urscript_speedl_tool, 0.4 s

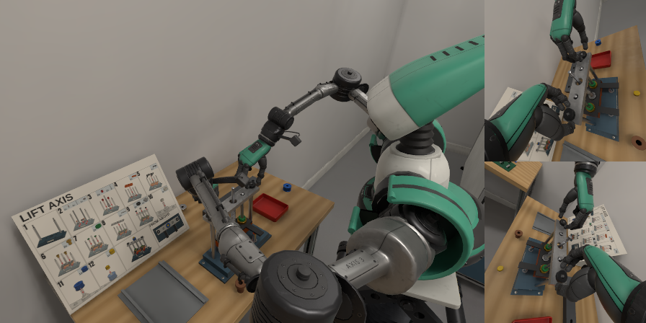R 39 513 728, 0 100 2, -87 1 -49, 31, tips 16 24 124, 24 70 125, 6 70 125, -10 40 65, -22 39 58. L -81 514 587, -1 100 0, -1 0 -100, 31, tips 15 -24 124, 23 -70 125, 6 -70 125, -10 -40 63, -21 -39 58. Base. Camera 1498, 1 51 86, 100 -1 0

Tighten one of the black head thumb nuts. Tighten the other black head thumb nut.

speedl(in_tool([0.000, -0.002, 0.002, 0.00, -0.01, -1.70]), a=5) # right
rq_move(172) # right
set_thumb([0.000, 0.000, 0.000]) # right
set_index([0.000, 0.000, 0.000]) # right
set_middle([0.000, 0.000, 0.000]) # right
set_ring([0.000, 0.000, 0.003]) # right
set_little([0.000, 0.001, 0.003]) # right
speedl(in_tool([0.002, -0.001, 0.002, 0.00, 0.00, -1.47]), a=5) # left
rq_move(172) # left
set_thumb([0.000, 0.000, 0.000]) # left
set_index([0.000, 0.000, 0.000]) # left
set_middle([0.000, 0.000, 0.000]) # left
set_ring([0.000, 0.000, 0.004]) # left
set_little([-0.001, -0.001, 0.003]) # left
set_base([0.000, 0.000, 0.000])
